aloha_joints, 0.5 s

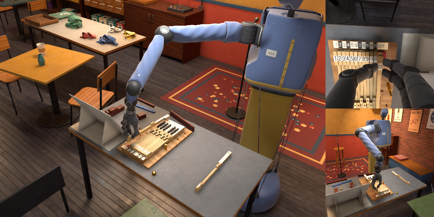R joints 95 57 -128 68 -60 12 -153, 780 -732 125, -1 -4 -100, -24 -97 4, 6, tips 0 -14 176, 15 14 178, -15 15 178. Torso joints 861. Base. Camera 1999 87 1293, -75 -37 -55, -45 89 2
[1.658, 1.003, -2.237, 1.193, -1.040, 0.209, -2.663, 0.04, 0.000, -0.014, 0.176, 0.015, 0.014, 0.178, -0.015, 0.015, 0.178, 0.861, 0.000, 0.000, 0.000]

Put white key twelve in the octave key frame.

[1.635, 0.998, -2.236, 1.185, -1.020, 0.209, -2.668, 0.00, 0.000, 0.008, 0.166, 0.015, -0.004, 0.170, -0.015, -0.005, 0.169, 0.861, 0.000, 0.000, 0.000]
